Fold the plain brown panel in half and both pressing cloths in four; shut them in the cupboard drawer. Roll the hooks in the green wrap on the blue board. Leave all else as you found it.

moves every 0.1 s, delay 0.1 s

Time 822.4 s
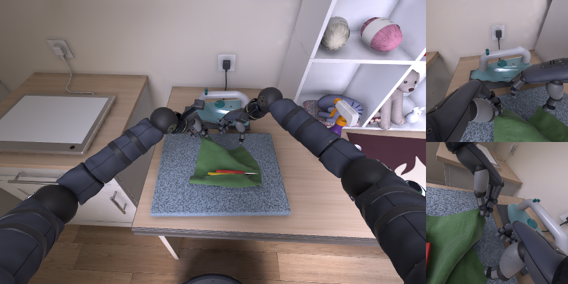C550 R516639374494599486426505567071t515504624i521590625m504590625r487590622l473590608e579590299 L492633371554584498510491401000t514457625i520448626m504451626r487453622l472451609e413600289 E500550

R498502500503495500500t500495500i500505500m500505500r500505500l500504499
R498502499504495500500l500504498
R498502499504495500500t500495500i500505500m500505500r500505500l500505498
R499502500503495500500
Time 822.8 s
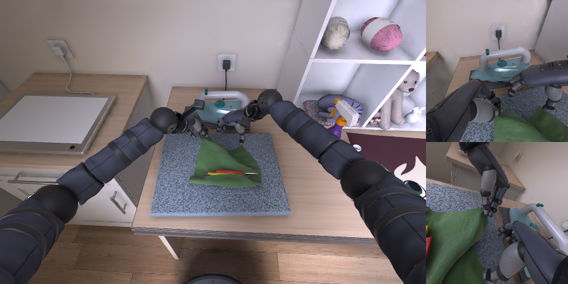C550 R515640374495599490420502560082t515498624i521596625m504596625r487596622l473594607e579591298 L492633371554584498510491401000t514457625i520448626m504451626r487453622l472451609e413600289 E500550

R498502500503495501500t500495500i500504500m500505500r501505500l499506497
R498503499503494501500m500503500
R499503499503495500500
R499505500502498500500
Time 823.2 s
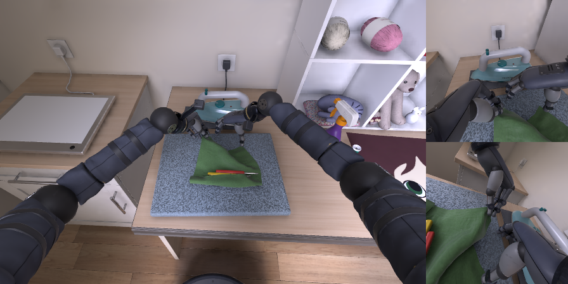C550 R514641374495600494416498554092t515493624i521600625m504601625r488601622l473598606e579592298 L492633371554584498510491401000t514457625i520448626m504451626r487453622l472451609e413600289 E500550

R500506499502500501500
R500507499
R501507500501500501500
R500507500501500500500
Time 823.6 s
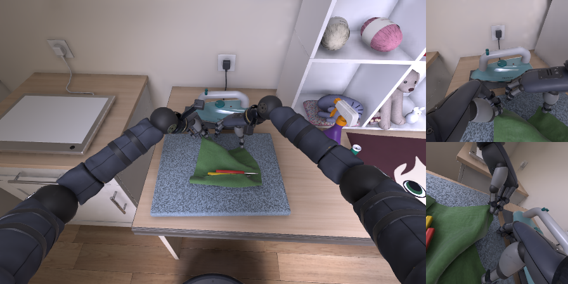C550 R514644374494600497415496553093t515493624i521601625m504601625r488602622l473598606e579593297 L492633371554584498510491401000t514457625i520448626m504451626r487453622l472451609e412600289 E500550

R501506500501500500500
R503503499
R505500499500501500500
R506500499
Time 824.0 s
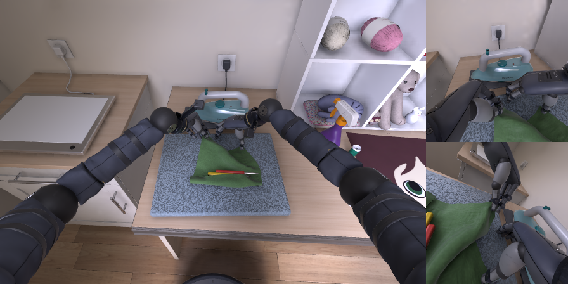C550 R515646374493600498415496553092t515493624i521601625m504601625r488602622l473598606e579594296 L492633371554584498510491401000t514457625i520448626m504451626r487453622l472451609e413600289 E500550

R505500500500501500500
R505500500
R505500499501501500500
R505500499
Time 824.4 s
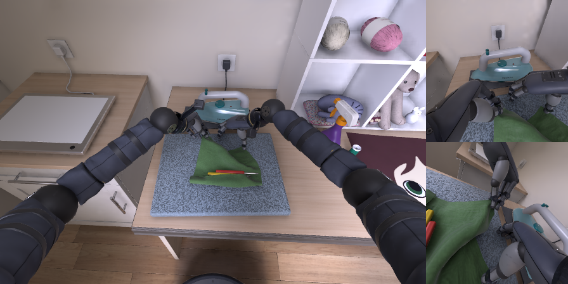C550 R517646374494600498416496554092t515493624i521601625m504601625r488602622l473598606e581594295 L492633371554584498510491401000t514457625i520448626m504451626r487453622l472451609e413600289 E500550

R505500499500501500500
R505500499
R504500499500501500500
R503500500
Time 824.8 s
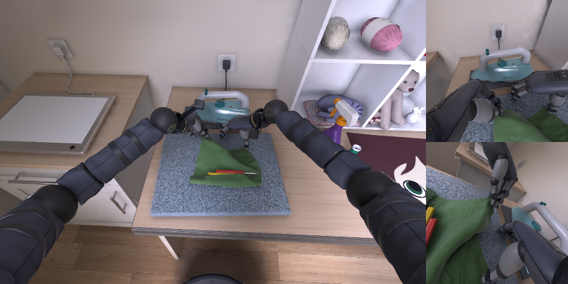C550 R519646373494600498417496555092t515493624i521601625m504601625r488602622l473598606e582595294 L492633371554584498510491401000t514457625i520448626m504451626r487453622l472451609e412600289 E500550

R501500500
hold
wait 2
R499498500t500499500i500501500m500501500
R499496500500501500500i500502500m500502500r500501500l499504498
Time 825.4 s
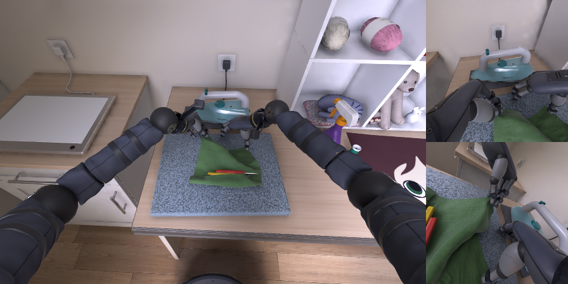C550 R520646373494600499417495556092t515493624i521601625m504601625r488602622l473598606e583595294 L492633371554584498510491401000t514457625i520448626m504451626r487453622l472451609e412600289 E500550

R498495500t500499500
R498496500500502500500t500499500r500502500
R495497499499504500500
R492498498499505500500t500499500i500501500m500501500l500502499
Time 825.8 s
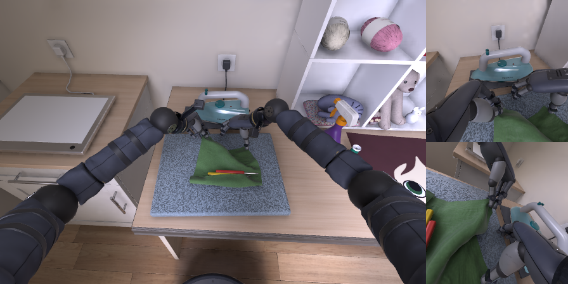C550 R519644373493600499418495557096t515491624i521603625m504602625r488603622l472600604e583594294 L492633371554584498510491401000t514457625i520448626m504451626r487453622l472451609e412600289 E500550

R489499497500506500500
R489500497500506500500t500499500i500501500m500502500r500501499l500502499
R490500497500506500500
R491499498500506500500
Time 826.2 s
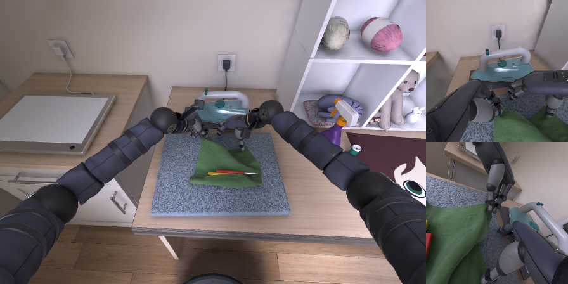C550 R515644372493600498423496564096t515490624i521604625m504603625r488604622l472602603e582595294 L492633371554584498510491401000t514457625i520448626m504451626r487453622l472451609e412600289 E500550

R494501499r500501500
R498503500500501499500
R500504500
R500504500500500500500
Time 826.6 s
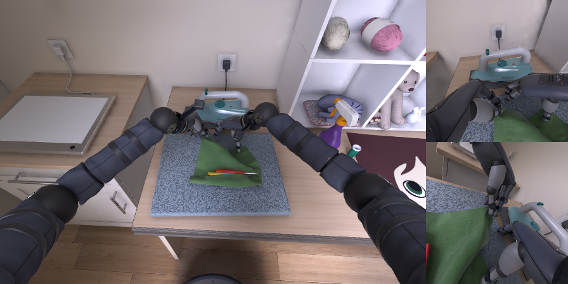C550 R513645372494600499427497568096t515490624i521604625m504604625r488605621l472603603e581596294 L492633371554584498510491401000t514457625i520448626m504451626r487453622l472451609e413600289 E500550

R500504500
R500503500
R500502499
hold
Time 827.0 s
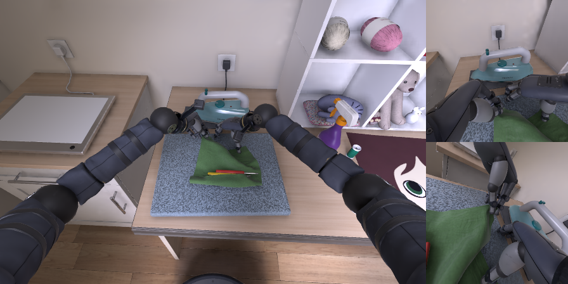C550 R513646372494600498427497568096t515490624i521604625m504604625r488605621l472603603e581596294 L492633371554584498510491401000t514457625i520448626m504451626r487453622l472451609e412600289 E500550

R501500500
R503500500500499500500
R504500500
R504500500500499500500t501500500
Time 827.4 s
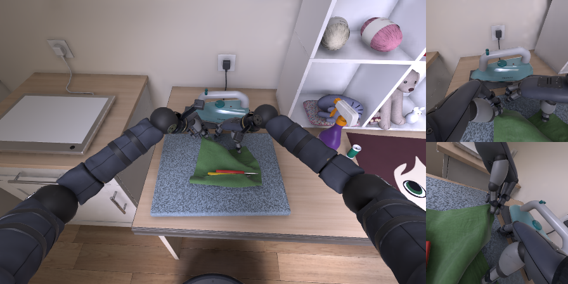C550 R513646372494600499426497568096t515490624i521604625m504604625r488605621l472603603e581597293 L492633371554584498510491401000t514457625i520448626m504451626r487453622l472451609e413600289 E500550

R503500500
R504500500500499500500t500499500
R504500500
R504500500500499500500
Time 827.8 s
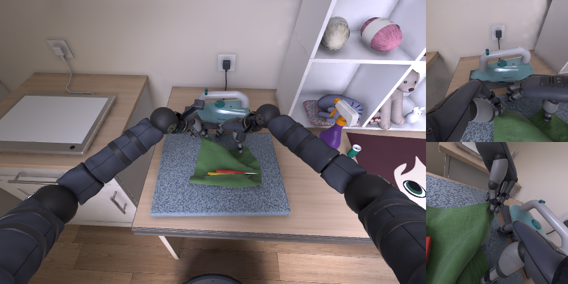C550 R514646372494600498426497567096t516490624i521604625m504604625r488605621l472603603e582596293 L492633371554584498510491401000t514457625i520448626m504451626r487453622l472451609e413600289 E500550

R503500500
R503500500500499500500
R503500500500499500500
R504500500500499500500
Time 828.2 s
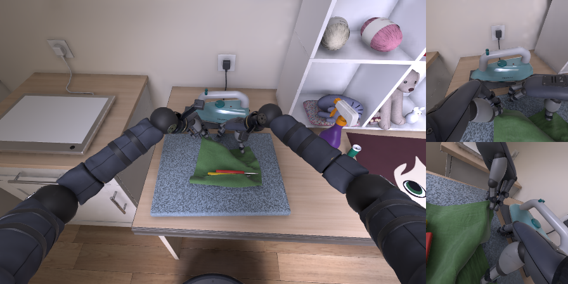C550 R516646372494600498425497566096t515489623i521604625m504604625r488605621l472603603e583596293 L492633371554584498510491401000t514457625i520448626m504451626r487453622l472451609e412600289 E500550

R504500500500499500500
R503500500500499500500
hold
hold
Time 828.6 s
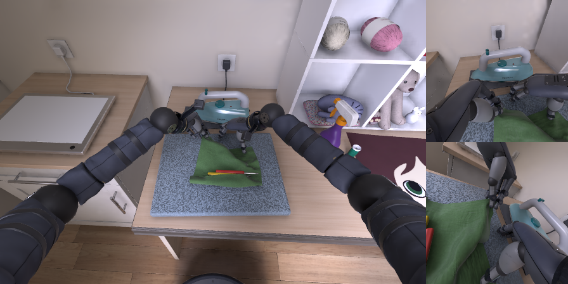C550 R517646372494600498424497565096t515489623i521604625m504604625r488605621l472603603e583596293 L492633371554584498510491401000t514457625i520448626m504451626r487453622l472451609e412600289 E500550

Rt499501500
hold
R501500500
R502500499
R503500499
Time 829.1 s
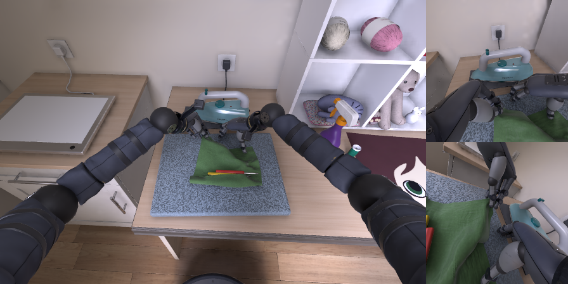C550 R518646372494600498424497565096t515490623i521604625m504604625r488605621l472603603e583596293 L492633371554584498510491401000t514457625i520448626m504451626r487453622l472451609e412600289 E500550

R504500500t501499500
R504500500500501500500
R504500500e505498500
R504500499
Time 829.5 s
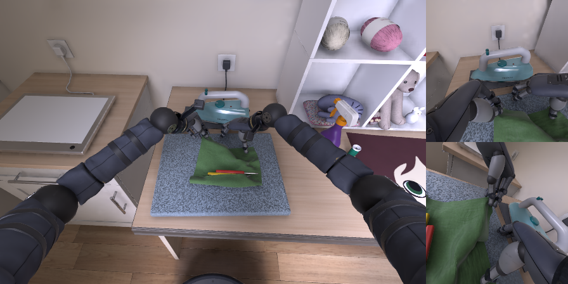C550 R519646372494600498424497565096t515490624i521604625m504604625r488605621l472603603e584596292 L492633371554584498510491401000t514457625i520448626m504451626r487453622l472451609e412600289 E500550

R505500500
R504500500500501500500
R504500500
R504500499
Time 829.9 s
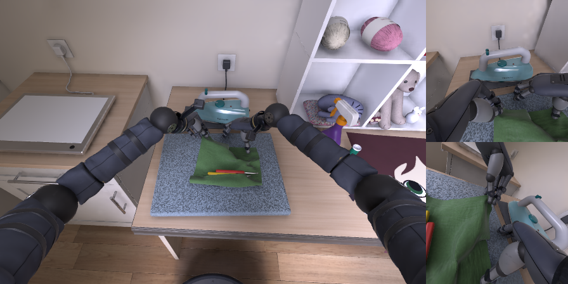C550 R521646372494600498425497566096t516489624i521604625m504604625r488605621l472603603e586595292 L492632371554584498510491401000t514457625i520448626m504451626r487453622l472451609e412600289 E500550

R504500499t499500500
R504500500500501500500
R505500500
R504500500
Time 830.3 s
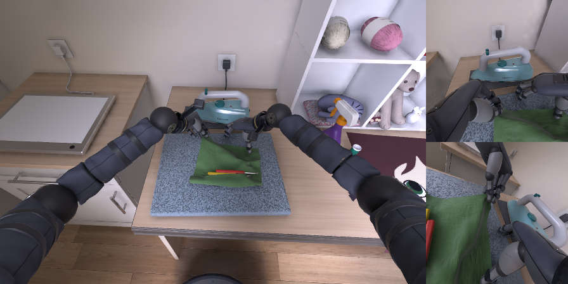C550 R523646372494600498425497567096t515489624i521604625m504604625r488605621l472603603e587595292 L492632371554584498510491401000t514457625i520448626m504451626r487453622l472451609e412600289 E500550

hold
R501500500
hold
hold
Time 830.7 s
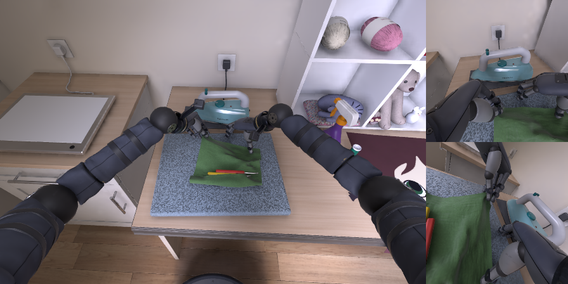C550 R524646372494600498425497567096t515490624i521604625m504604625r488605621l472603603e588595291 L492632371554584498510491401000t514457625i520448626m504451626r487453622l472451609e412600289 E500550

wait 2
R500496499500501500500m500499500r500499500
R501492499500502500500t500501500m501500500r500497500l500499501
R501490500500503500500t500505502i500497501m500499500r500494500l500496502
R502491500500504500500t500502501m500498500r500498500l500499501
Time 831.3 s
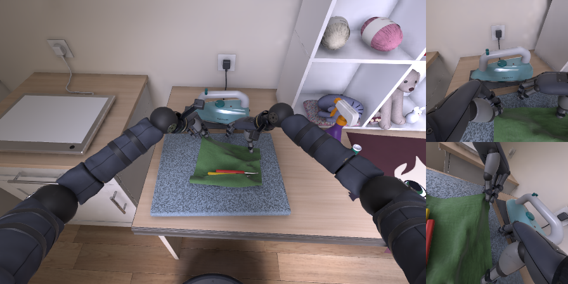C550 R524644371494600498426497568096t515490624i521604625m504604625r488604621l472602603e589595291 L492632371554584498510491401000t514457625i520448626m504451626r487453622l472451609e412600289 E500550

R504492497500508500500t500505501i500498500m500499500r500497500l500498501
R507493493500512500500t500501500i500499500m500497500r499500500l500499500
R508494491500514500500t500503501i500501500m500499500
R508493491500515500500t500508501i500499500m500497500r500499500l500501500
